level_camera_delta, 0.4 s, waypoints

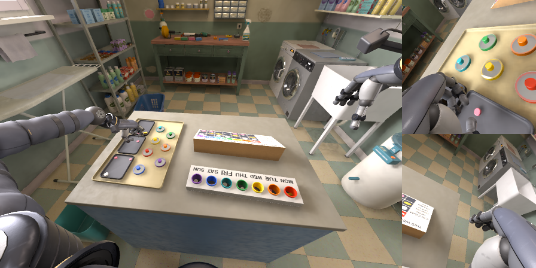R 385 217 327, 0 100 0, 34 0 94, 96, tips 15 -12 123, 21 106 124, 4 106 125, -13 107 122, -28 104 102. L -336 528 544, 0 100 0, -64 0 -77, 11, tips 18 -29 106, 18 -66 108, 6 -43 74, -10 -40 66, -21 -39 60. Base. Head 20 42. Camera 556, 0 67 74, 100 0 0

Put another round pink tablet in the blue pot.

R500500500 L505526501500492500501t500500500i500500500m500500500r500500499l500500499 B500500500
